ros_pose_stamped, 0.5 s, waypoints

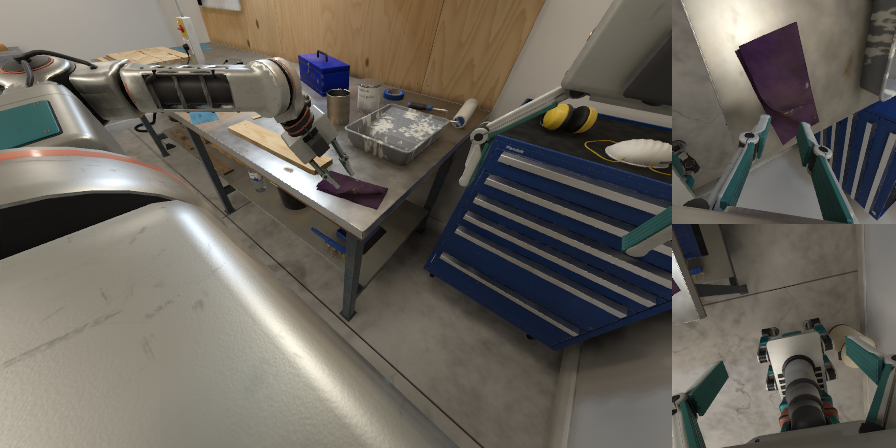R 419 6 1143, 0 0 -100, 0 -100 0, 144. L 513 373 968, 48 -20 -85, 79 -31 52, 37. Camera 133 53 1319, 51 45 -74, 67 -75 0
right_pose: {position: {x: 0.4186, y: 0.0057, z: 1.1431}, orientation: {x: -1.000, y: 0.000, z: 0.000, w: 0.000}}
right_gripper: {position: 0.1439}
left_pose: {position: {x: 0.5127, y: 0.3726, z: 0.9683}, orientation: {x: 0.795, y: 0.542, z: 0.149, w: 0.228}}
left_gripper: {position: 0.0375}

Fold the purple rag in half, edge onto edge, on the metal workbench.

right_pose: {position: {x: 0.4188, y: 0.0056, z: 1.1430}, orientation: {x: -1.000, y: 0.000, z: 0.001, w: 0.000}}
left_pose: {position: {x: 0.5321, y: 0.3726, z: 0.9707}, orientation: {x: 0.954, y: 0.280, z: 0.057, w: 0.088}}
left_gripper: {position: 0.0663}
